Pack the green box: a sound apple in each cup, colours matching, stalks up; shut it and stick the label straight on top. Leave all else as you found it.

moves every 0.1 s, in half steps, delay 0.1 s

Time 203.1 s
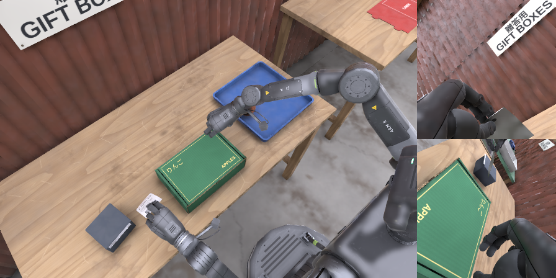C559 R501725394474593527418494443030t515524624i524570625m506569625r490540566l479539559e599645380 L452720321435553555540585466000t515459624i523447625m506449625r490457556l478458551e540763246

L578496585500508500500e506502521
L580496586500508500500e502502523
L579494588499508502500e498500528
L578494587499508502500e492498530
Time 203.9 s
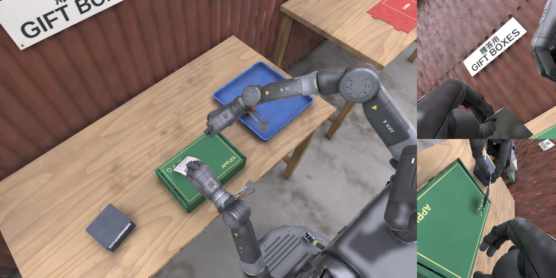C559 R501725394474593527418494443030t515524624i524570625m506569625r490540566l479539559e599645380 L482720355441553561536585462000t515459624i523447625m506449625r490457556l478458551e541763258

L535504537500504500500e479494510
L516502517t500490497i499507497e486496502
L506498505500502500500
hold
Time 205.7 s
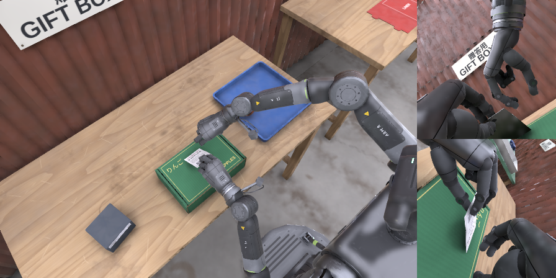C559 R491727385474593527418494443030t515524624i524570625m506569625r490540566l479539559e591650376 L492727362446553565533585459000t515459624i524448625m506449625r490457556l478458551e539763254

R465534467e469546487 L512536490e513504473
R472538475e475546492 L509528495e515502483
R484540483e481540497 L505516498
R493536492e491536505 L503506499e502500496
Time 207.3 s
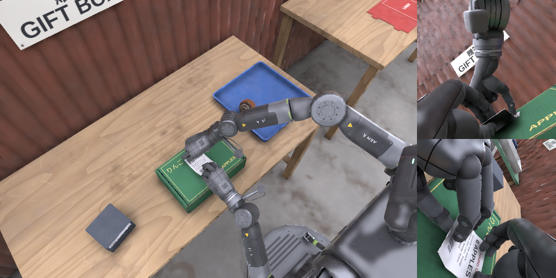C559 R480739376474593527418493443030t514524624i524569625m506569625r490540566l479539559e583665373 L494736360446553565533585459000t515461624i524446625m506447625r490457556l478458551e544764248

Lt500510500i500492501m500491500r500500503l500500503
Rt502500500 Lt500511500i500493501r500501504l500501504
Rt501500500 Lt500509500m500496500r500502507l501503504
Ri501501500 Lt500506500i500498500l501502505
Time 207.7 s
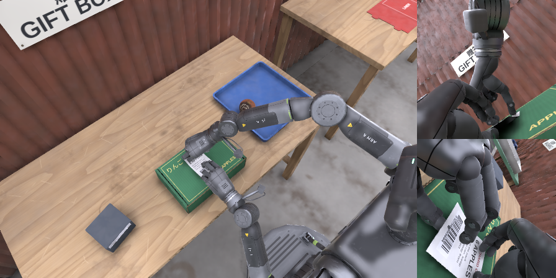C559 R480739376474593527418493443030t515524624i523568626m506569625r490540566l479539559e583665373 L494736360446553565533585459019t515471624i524438625m506438625r490458559l478459554e544764248

Lr500501504
Lt499501500r500500502
R504504500 L505496498t499499500r500500502l500500502
R504506500 L506498496t499498500
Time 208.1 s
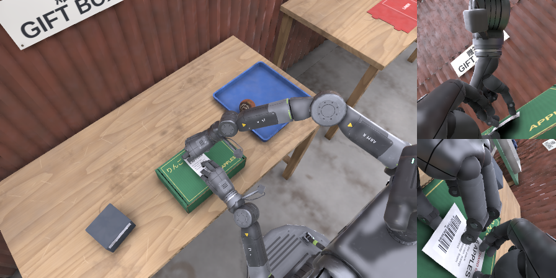C559 R480739376474593527418493443030t515524624i524569626m506569625r490540566l479539559e583665374 L494736360446553565533585459023t515475624i524437625m506437625r490460565l479461558e544764248

Ri500501500 L507498495t499497500
L507498495
Rt499500500 L507496495t500498500
L507496495t500498500
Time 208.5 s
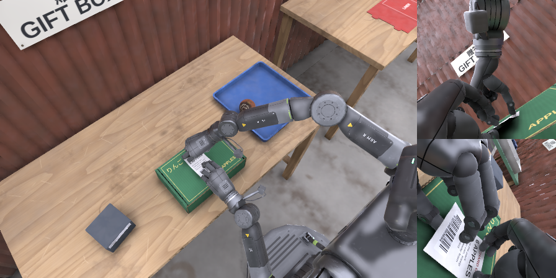C559 R480739376474593527418493443030t515524624i524569625m506569625r490540566l479539559e583665374 L494736359446553565533585459020t515472624i524437625m506437625r490460566l478461560e545764248

R503506499
L504498497
Lt500499500
hold
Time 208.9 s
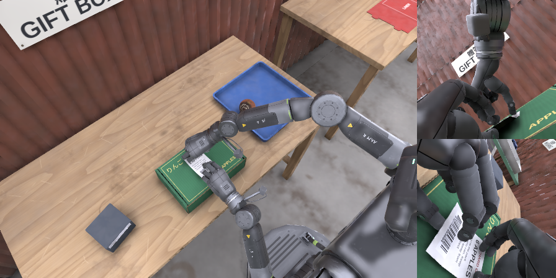C559 R480739376474593527418493443029t515524624i524569625m506569625r490540566l479539559e583665373 L495736358446553565533585459019t515470624i524437625m506437625r490460566l478461560e545764247

Ri501502500
Rt501500500
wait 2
L502500501
Ri500501501
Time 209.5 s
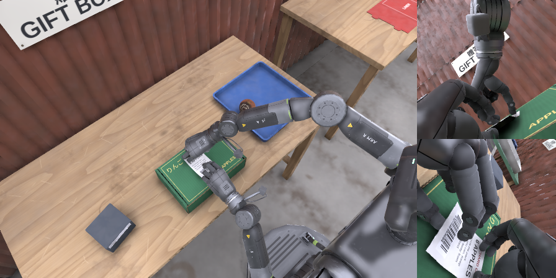C559 R480739376474593527418493443030t515525624i524569625m506569625r490540566l479539559e583665373 L495736358446553565533585459018t515470624i524437625m506437625r490460566l478461560e545764247

hold
Rt501500501 L502498501
hold
L506496496
L514494485
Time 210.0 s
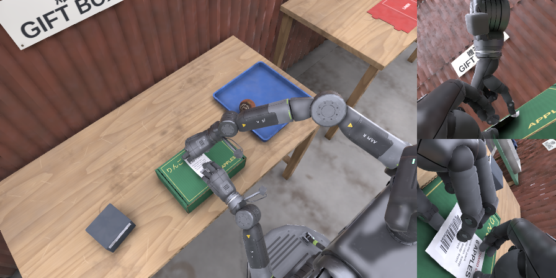C559 R480739376474593527418493443029t515525625i524569626m506569625r490540566l479539559e583665373 L495736358446553565533585459018t515470624i524437625m506437625r490460566l478461560e545764247

R505506498t501499500i500502500 L521488466
R510506494 L521480444500498500500
R516506486e510496512 L504472428500496500500
R522506477499500502500e515490514 L475466423500494500500e474482434
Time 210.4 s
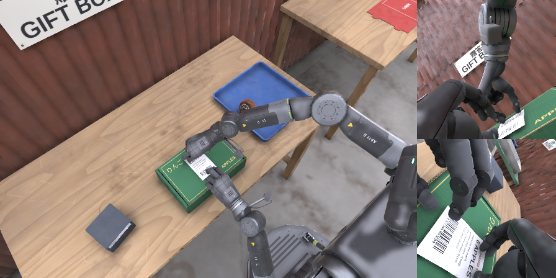C559 R481739375473592527418493443029t514525625i523570625m506569625r490540566l479539559e583665374 L498734350445553565534585459018t515470624i524437625m506437625r490460566l478461560e547764241

R527506473e516484512 L445460431500492500500e445474444
R528504471t503499500i501500500e514478507 L416458443500492500500e424468456
R528504469e512478503 L401456456500492500500e415462465
R531506468t503499500 L393458459500492500500e416458467
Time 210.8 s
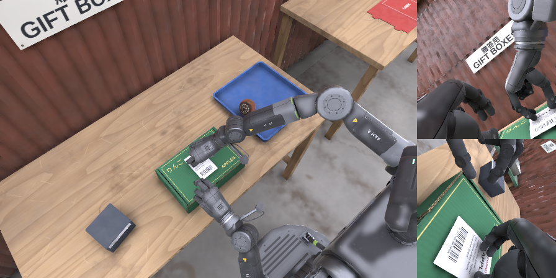C559 R485739370472592527418492443030t514524624i523570625m506569625r490540566l479539559e586661376 L485726337442553562536585461018t515470624i524437625m506437625r490460566l478461560e538759230

R533506469498498499500 L396454458502492501500e422454468
R533504469t504499500 L399456457499492502500e429450467
R532504467498500499500i501499500e506474492 L404456460499492502500e436450471
R532504467 L411462463500492500500e448452474
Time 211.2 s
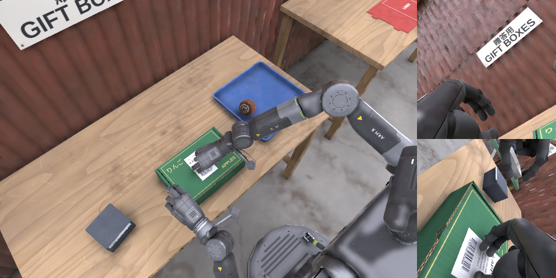C559 R490739364472592527418492443030t514524624i524570625m506569625r490540566l479539559e588656375 L464718329439553559538585463018t515470624i524437625m506437625r490460566l478461560e522749223

R528504469i500499500 L435472475500494500500
R526502475501500498500 L465482485
R518502486502500496500 L489492495
R508502497503500495500t504499501
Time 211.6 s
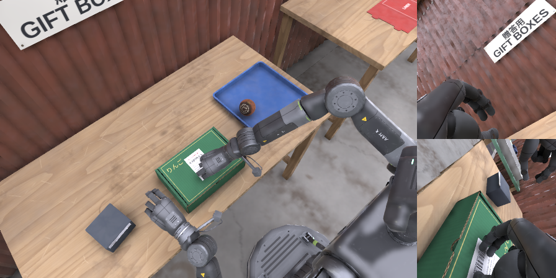C559 R495739359472592527418492443030t515524624i524569625m506569625r490540566l479539559e588650371 L452714324438553557539585464018t515470624i524437625m506437625r490460566l478461560e514742220

R496502509503500495500e496516507
R485502522e498538526
R477502533501500498500t500499500i499500500e505548536
R473504538e503556535
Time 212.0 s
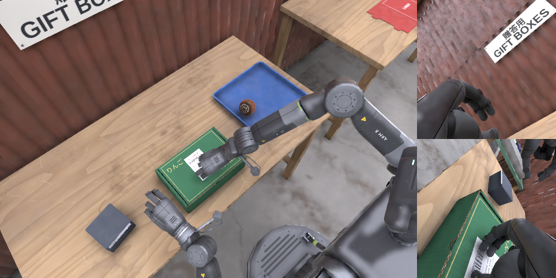C559 R493739361475593528418495443030t518524625i524569625m506569625r490540566l479539559e588651372 L452713324437553557539585464018t515470624i524437625m506437625r490460566l478461560e514742219

R473504538t498499500e499562533
R473502538t498500500e503566530
R472502540t498500500e501568525 L502498501
R473502540t498500500i501501500e495564515
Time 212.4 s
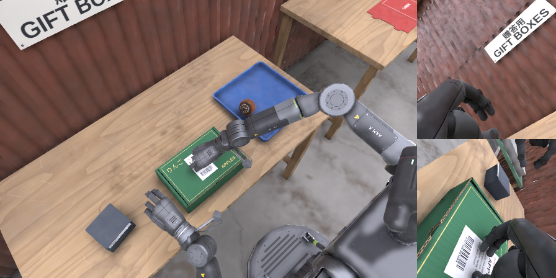C559 R487739367475593528418496443030t517523625i523569625m506569625r490540566l479539559e588663379 L452713324437553557539585464018t515470624i524437625m506437625r490460566l478461560e514742219

R475502537t499501500e494560508
R473502536e487558498
R475502532e486552493
R482504527i500502501e485540490
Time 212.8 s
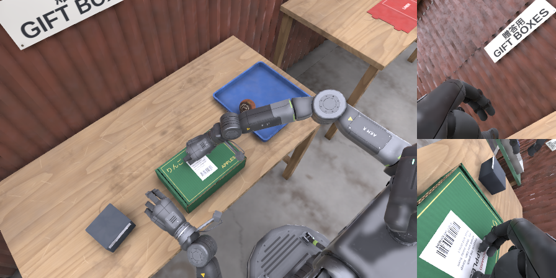C559 R481739374475593528418495443029t515524624i524568625m506569625r490540566l479539559e587675381 L452714324437553557539585464018t515470624i524437625m506437625r490460566l478461560e514742220

R490504520e490528493
hold
hold
hold
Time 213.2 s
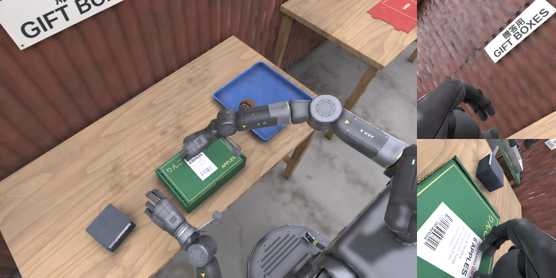C559 R479739377475593528418495443029t515524624i524569625m506569625r490540566l479539559e586680380 L452714324437553557539585464018t515470624i524437625m506437625r490460566l478461560e514742220

R508480502496504500500t500497500i500504501m500503500e509498509 L487488491t500503500i500497500m500497500
R516456503489506504500t500492500i500511501m500509500e523482522 L471480481t500509500i500491500m500492500
R538436510483508507500t500486500i500515500m500514500 L468476480t500514500i500486500m500486500
R562436515478510509500t500483500i500516499m500517500 L477480484t500517500i500483500m500483500
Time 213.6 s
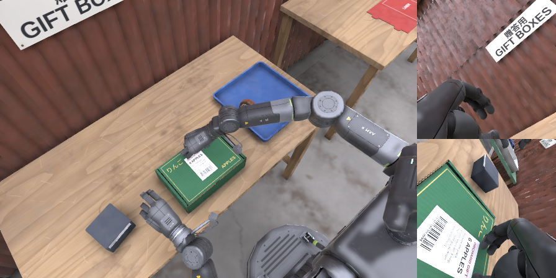C559 R481734378474594524417491445040t515520625i524576626m506574625r490540566l479539559e588679382 L448712322437553557539585464028t515474624i524432625m506432625r490460566l478461560e512739218

R588446525475512510500 L489486490t500518500i500482500m500482500
R603460531475512510500t500492500m500507500 Lt500514500i500487500m500487500
R611468537473512509500 Lt500508500
R611468537473512509500
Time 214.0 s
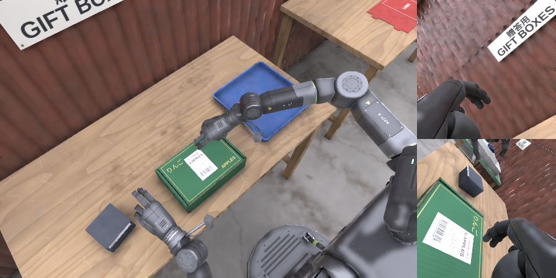C559 R498725382469594511414477455069t515505625i524589625m506589625r490540566l479539559e606672395 L446710320437553557539585464067t515494625i524412625m506412626r490460566l478461560e510736216

R609468536473512509500
R608468533473512509500
R604470533476510508500
R596474532479510507500
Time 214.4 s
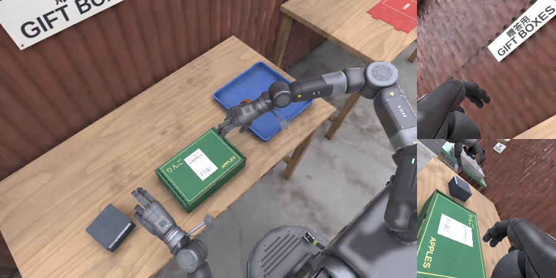C559 R519719389463593497413464467070t515504625i524589625m506589625r490540566l479539559e631672405 L446710320437553557539585464070t515496625i524411625m506411626r490460566l478461560e510736216

R574480523484506505500
R548486515487504503500
R523492507493502501500
hold
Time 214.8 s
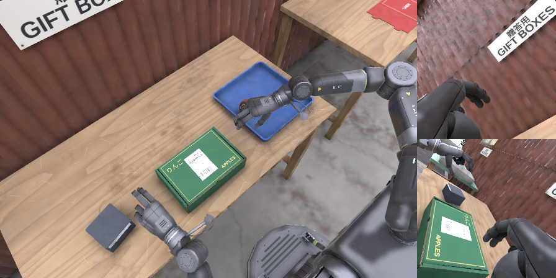C559 R532715393459591489413458475070t515504625i524589625m506589625r490540566l479539559e648675407 L446710320437553557539585464070t515496625i524411625m506411626r490460566l478461560e510736216

hold
R502500501
hold
L503496499
hold
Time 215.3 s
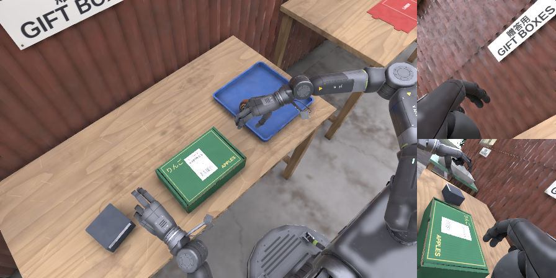C559 R532715393459591489413458476070t515504625i524589625m506589625r490540566l479539559e649676407 L446710320437553557539585464070t515496625i524411625m506411626r490460566l478461560e510736216

hold
hold
hold
hold
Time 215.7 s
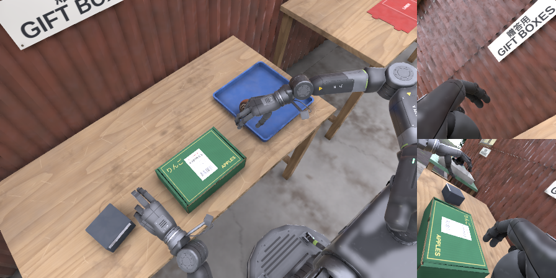C559 R532715393459591489413458476070t515504625i524589625m506589625r490540566l479539559e649676407 L446710320437553557539585464070t515496625i524411625m506411626r490460566l478461560e510736216

hold
hold
L503496499
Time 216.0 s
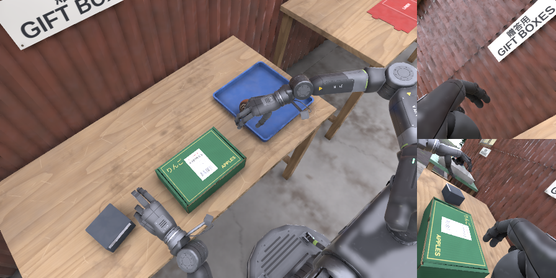C559 R532715393459591489413458476070t515504625i524589625m506589625r490540566l479539559e649676407 L446710320437553557539585464070t515496625i524411625m506411626r490460566l478461560e510736216

done
